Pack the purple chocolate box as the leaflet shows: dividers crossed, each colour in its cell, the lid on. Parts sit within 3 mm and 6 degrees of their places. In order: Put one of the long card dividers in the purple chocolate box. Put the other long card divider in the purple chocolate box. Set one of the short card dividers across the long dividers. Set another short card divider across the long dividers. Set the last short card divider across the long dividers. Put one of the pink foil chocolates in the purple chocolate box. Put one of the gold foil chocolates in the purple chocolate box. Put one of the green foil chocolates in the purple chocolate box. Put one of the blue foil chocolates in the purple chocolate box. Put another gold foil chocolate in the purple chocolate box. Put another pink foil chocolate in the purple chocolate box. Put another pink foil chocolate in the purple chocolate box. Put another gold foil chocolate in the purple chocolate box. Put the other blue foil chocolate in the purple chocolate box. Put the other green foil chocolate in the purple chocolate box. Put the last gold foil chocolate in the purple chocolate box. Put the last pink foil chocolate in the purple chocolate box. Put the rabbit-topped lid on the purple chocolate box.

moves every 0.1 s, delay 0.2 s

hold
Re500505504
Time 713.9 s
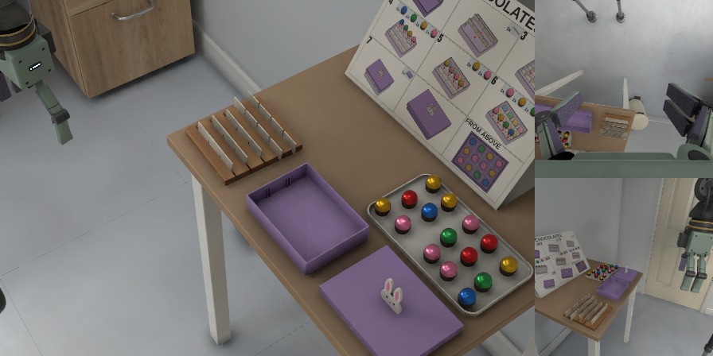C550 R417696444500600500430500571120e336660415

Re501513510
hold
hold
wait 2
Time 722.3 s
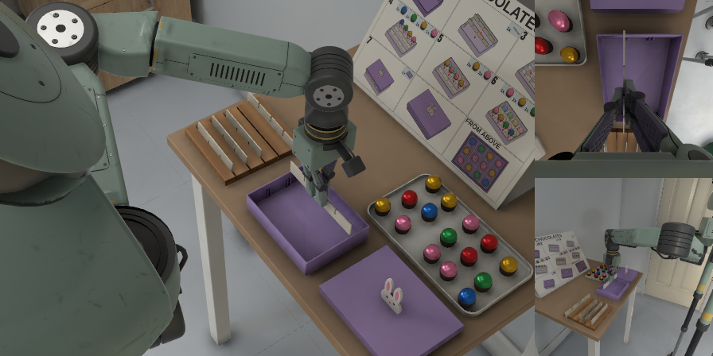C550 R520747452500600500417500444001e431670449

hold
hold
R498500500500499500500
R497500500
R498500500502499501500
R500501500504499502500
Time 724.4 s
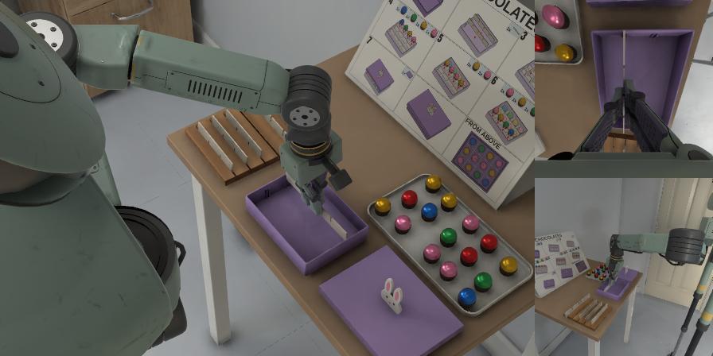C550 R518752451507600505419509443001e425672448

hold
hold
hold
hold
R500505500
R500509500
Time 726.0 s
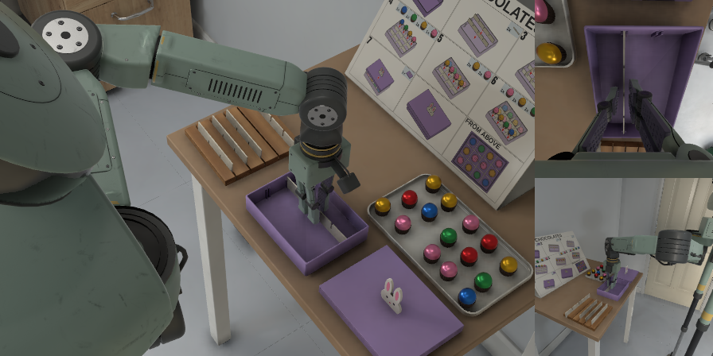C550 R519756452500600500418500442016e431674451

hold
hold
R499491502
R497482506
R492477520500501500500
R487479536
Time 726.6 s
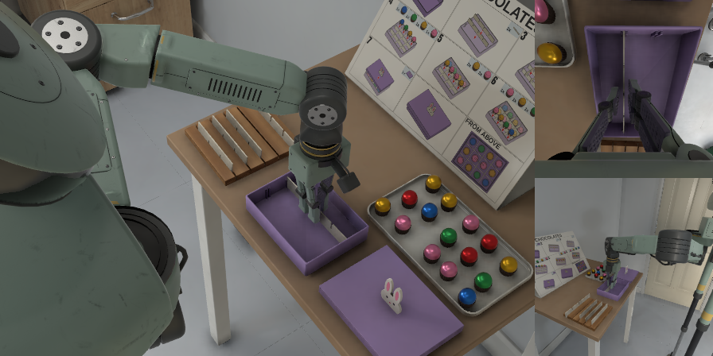C550 R518755452500600500418500442014e430673450

R481487550500501500500
R478496557500502500500
R477501560
R478501560
R478501558501502500500
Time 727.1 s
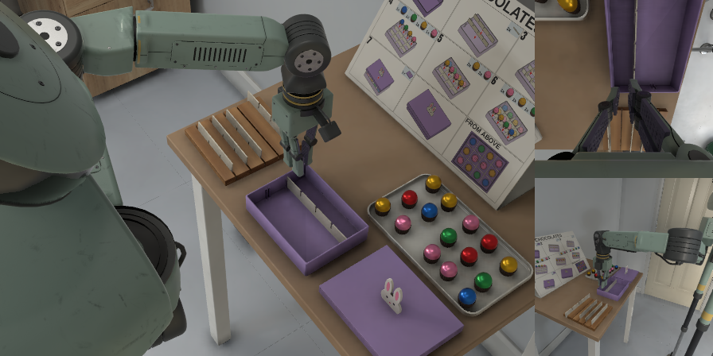C550 R512747469500600500417500444014e425672448

R479502554
R484504541501501501500
R491505524
R497505511
R500505504
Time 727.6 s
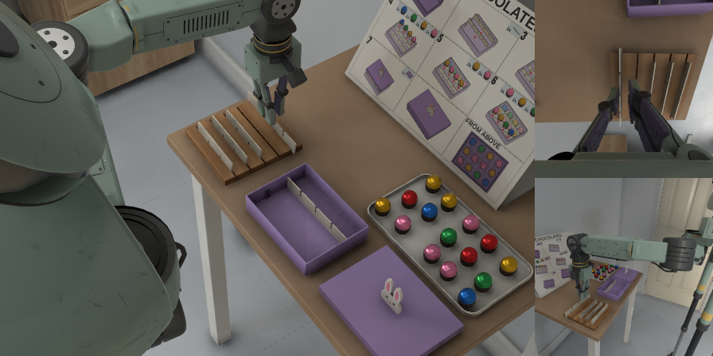C550 R500747501500600499416500446014e426678450

R500504501
R500503500
hold
hold
hold
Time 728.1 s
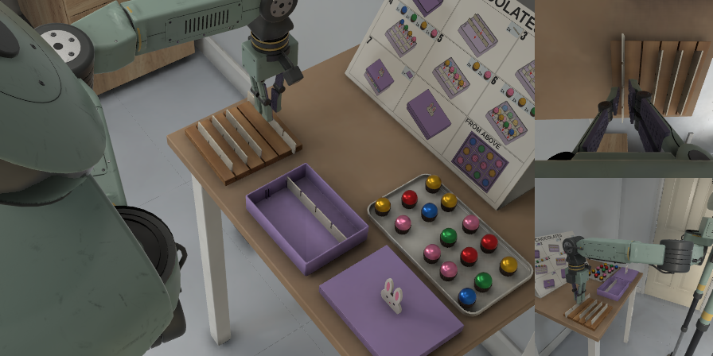C550 R499750504500600500416500446014e427679451

R500507500
R500514500
R500515499
R500510499
R500506500
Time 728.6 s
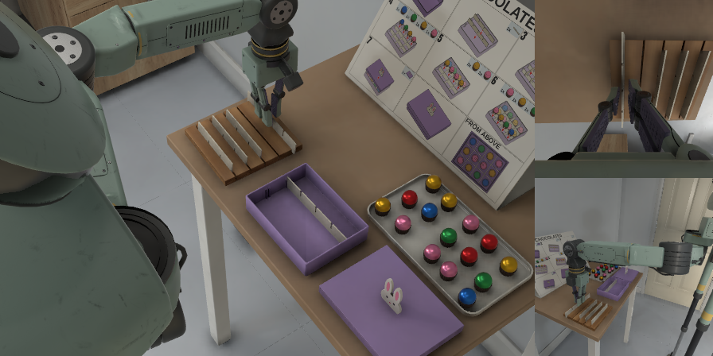C550 R499754504500600500416500446014e427681451

hold
R500501500
hold
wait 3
R500500500500501500486
hold
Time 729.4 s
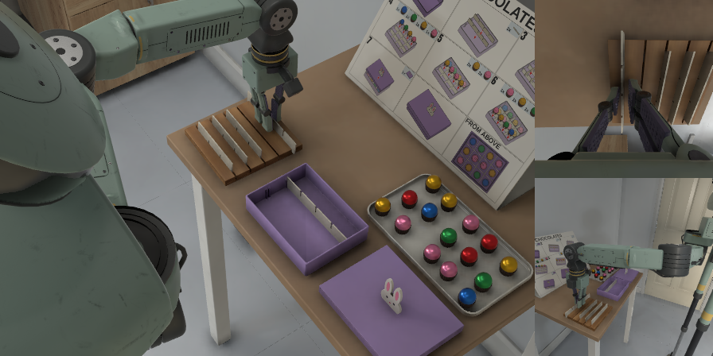C550 R499756504500600500416500446014e427682451

hold
hold
R500499500
R500492500
R500482498
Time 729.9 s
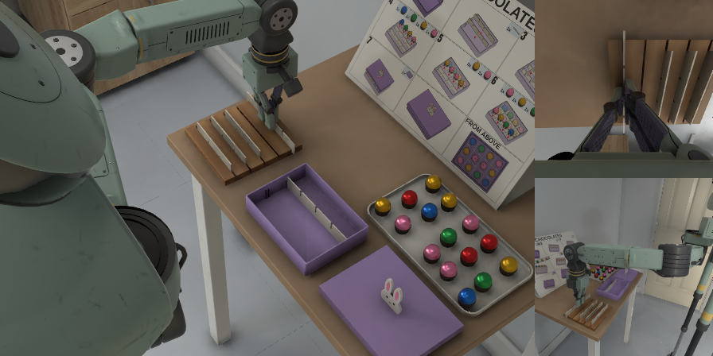C550 R500756504500600500415500447002e427682451

R502472490500499500500
R505469479
R508476463500499500500
R510488449
R511497442499499500500
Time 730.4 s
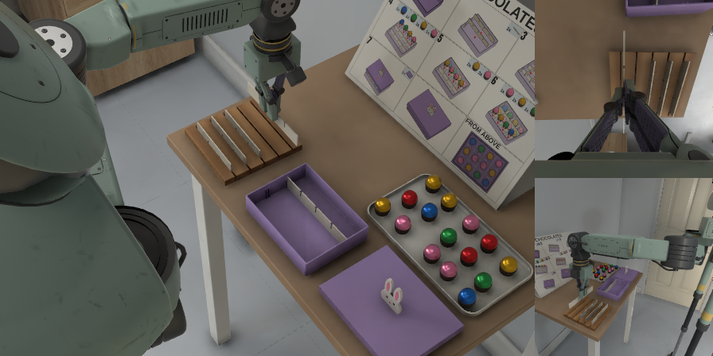C550 R500746500500600501416500446001e425676449

R512499440499498500500
R512500438
R512501440499499500500
R512503441498498500500
R511505446e501508504
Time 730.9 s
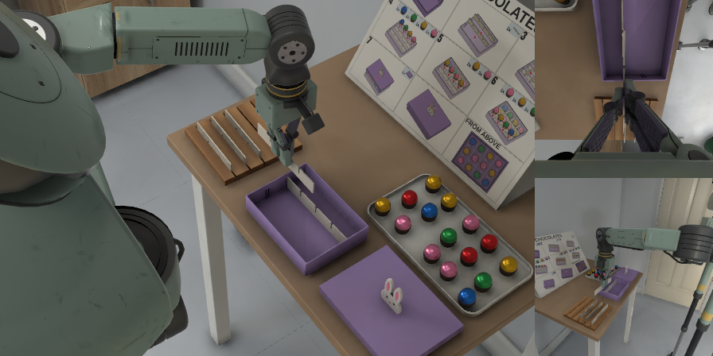C550 R506742466500600501417501444001e419669444

R508508461e501517507
R505511479e501511505
R502509491e502506503
R501505497e500502501
R500503500
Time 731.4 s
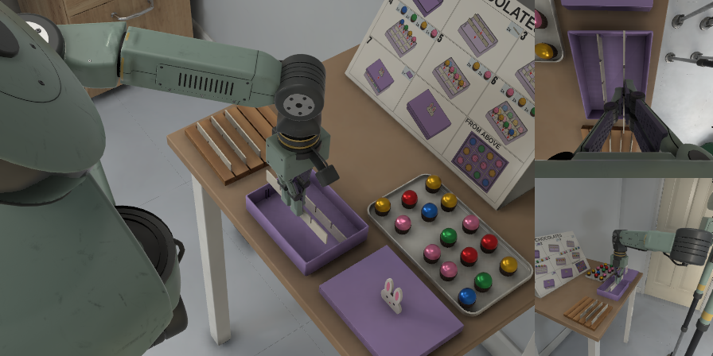C550 R510746446500600500418500443001e420671446

R500502501
hold
R500501500
hold
hold
hold
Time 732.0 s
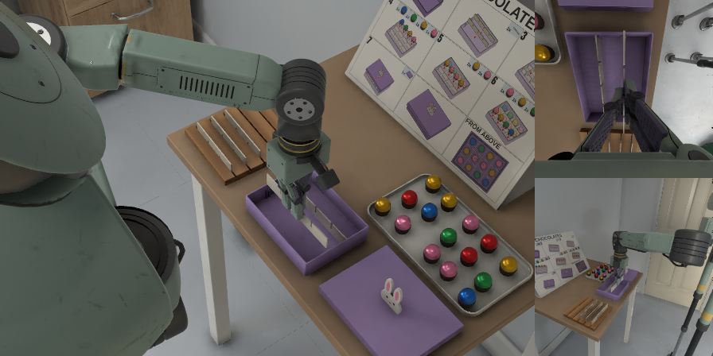C550 R510747445500600500418500443001e421672446

R500500500502499501500
R500501500504499503500
R502504499502500504500
R503507498497500505500
R502507501492500507500
R501505503489499507500
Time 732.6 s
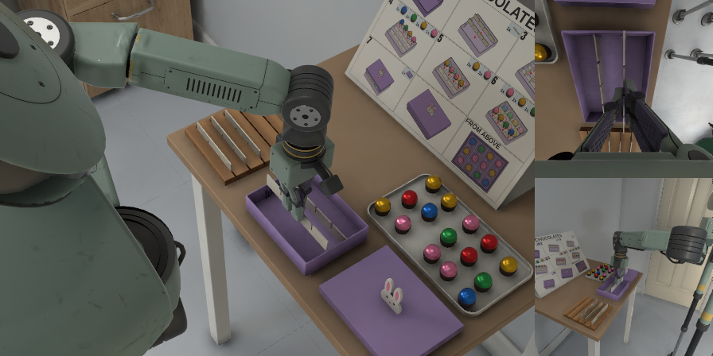C550 R510749445495600502418498442001e423670447

R501504503492499505500
R501504501497500503500
R501503500
R501501501
R501501502500500499500
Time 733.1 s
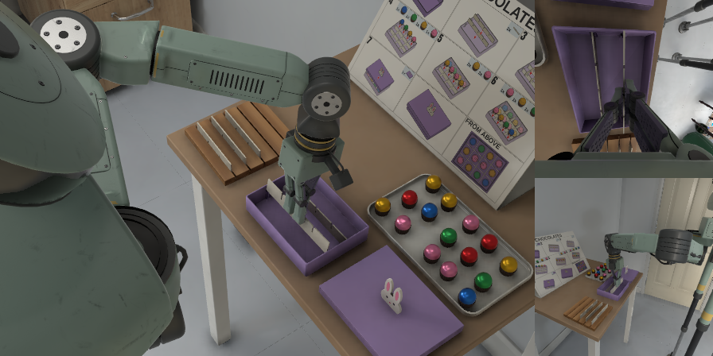C550 R511751446486599490420483443001e431673450

R501501501501500498500
R500500500504500495500
R498500499506500492500
R497501498506500491500
R498503498505500492500
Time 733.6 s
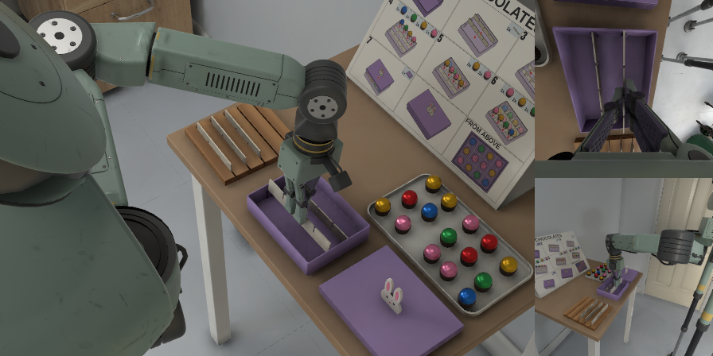C550 R511752446489599493419487443001e429674450

R499502499503500495500
hold
hold
hold
R500505500
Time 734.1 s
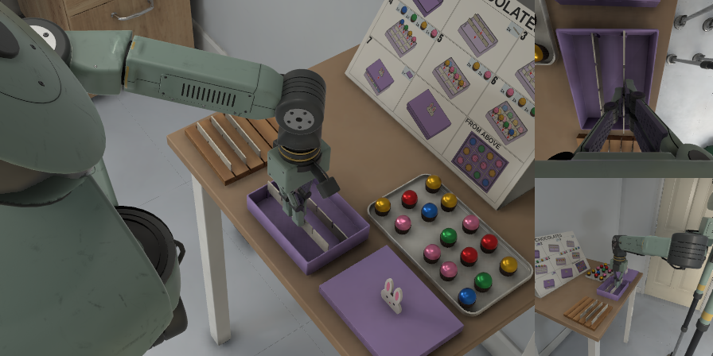C550 R510752446500600500419500442001e421674447

R500509500
R500510500
R500508500
hold
R500501500500500500510
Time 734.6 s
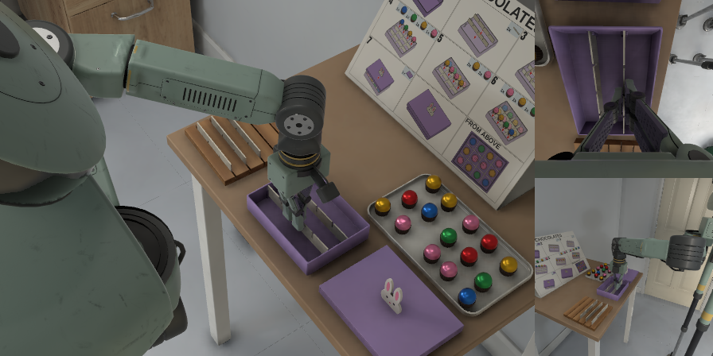C550 R510756446500600500419500442001e422676448

R500501500500500500508
hold
hold
hold
hold
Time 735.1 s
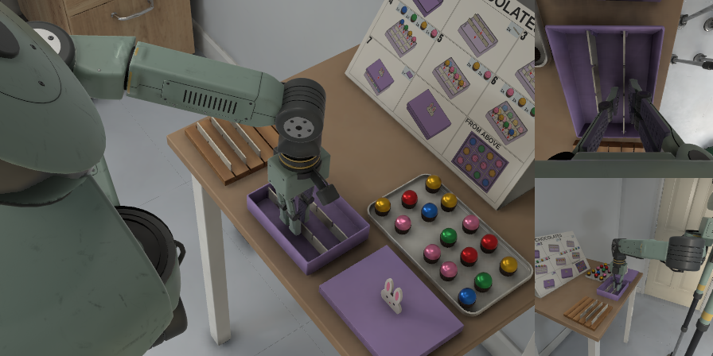C550 R510756446500600500418500442014e422676448

R499491502
R497482506
R490477519500501500500
R483479534
R477486548500501500500
R474496554500502500500
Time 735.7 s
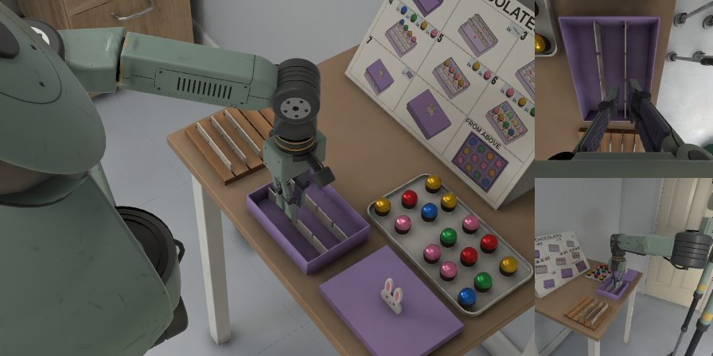C550 R508749452500600500418500443014e419674446

R471500558
R471501558501502500500
R472501557501502501500
R475502551501502501500
R482504538
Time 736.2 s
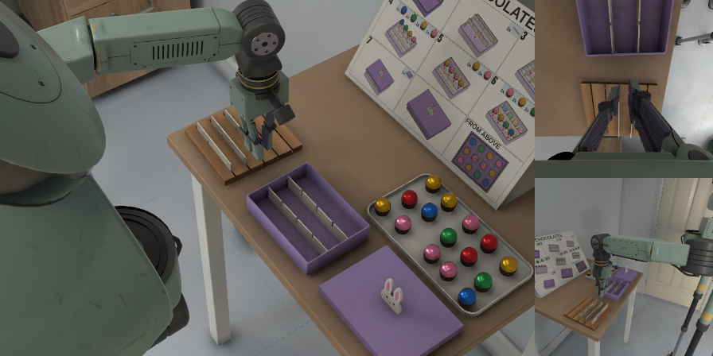C550 R495747478501600499417500445014e412676443

R488505525
R495505511
R498505504
R500504500
R500503500
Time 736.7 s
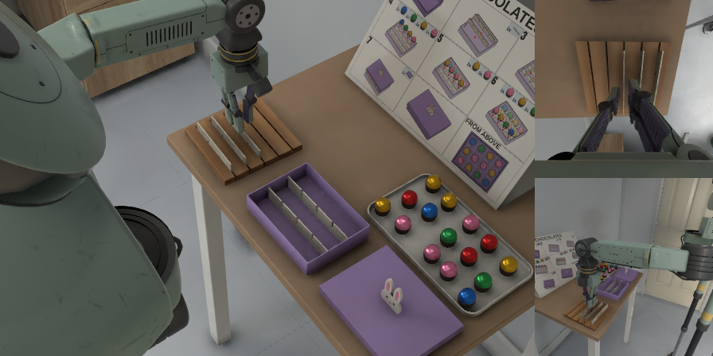C550 R487749496500600500416500446014e413680444

hold
hold
R501500499
hold
R500501500
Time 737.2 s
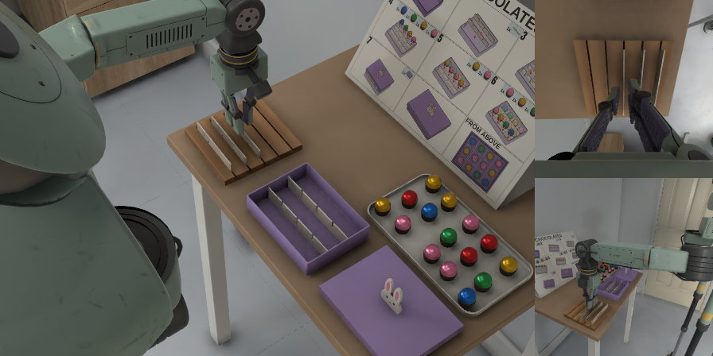C550 R487750496500600500416500446014e413680444

R500505501
R499510501
R500512500
R500510499
R500506500
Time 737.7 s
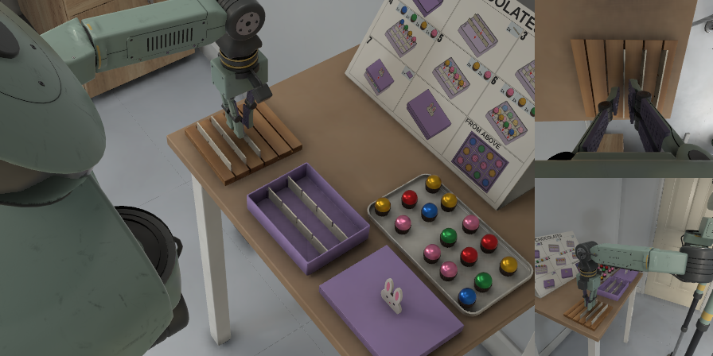C550 R487753496500600500416500446014e413681444

hold
R500501500
hold
hold
hold
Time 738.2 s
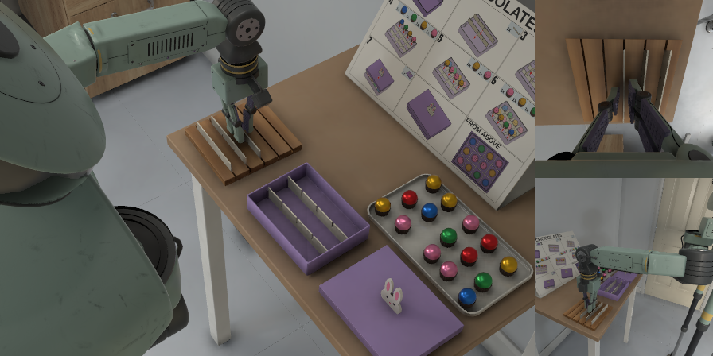C550 R487755496500600500416500446014e413683445

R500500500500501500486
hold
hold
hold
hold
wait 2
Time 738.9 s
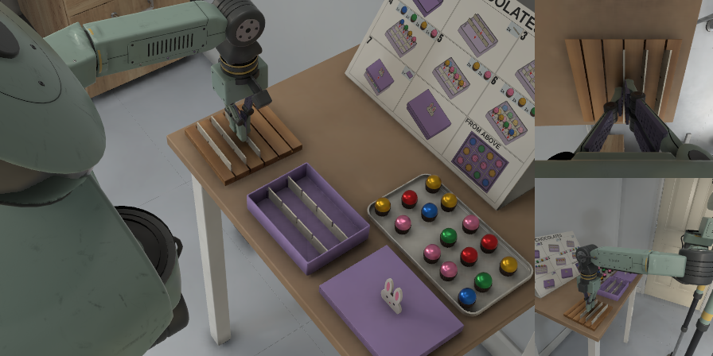C550 R487755496500600500415500447001e413683445

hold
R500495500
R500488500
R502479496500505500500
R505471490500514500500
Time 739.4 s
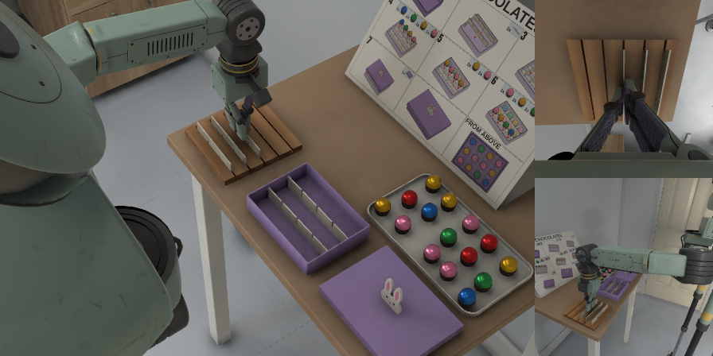C550 R487754496500600500415500447001e413682445

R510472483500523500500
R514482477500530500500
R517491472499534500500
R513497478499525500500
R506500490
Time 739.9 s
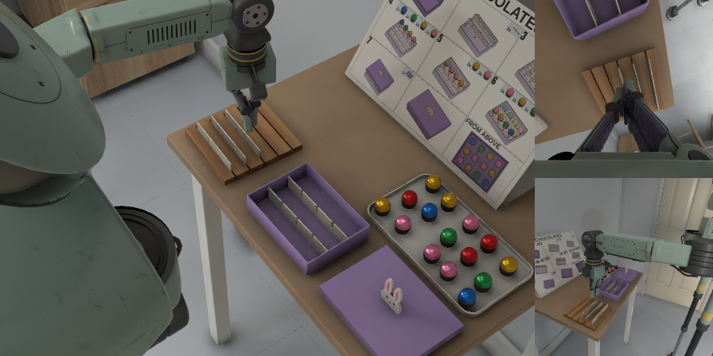C550 R491742488500600501402500482000e413677443

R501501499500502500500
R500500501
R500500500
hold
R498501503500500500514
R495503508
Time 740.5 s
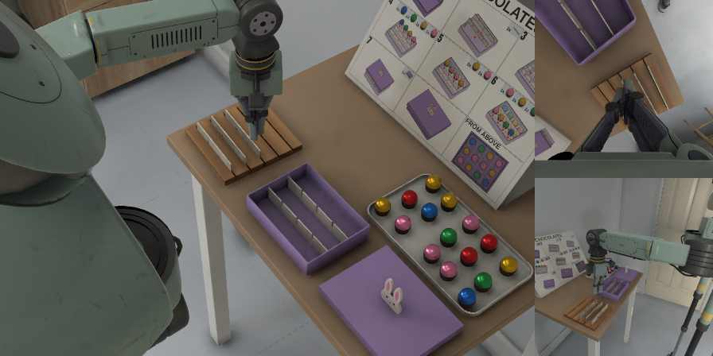C550 R494741484500600500400500498000e413677443

R492505513500493500500
R490507516500481500500
R490508518500472500500
R490508517500469500500
R491509515500473500500
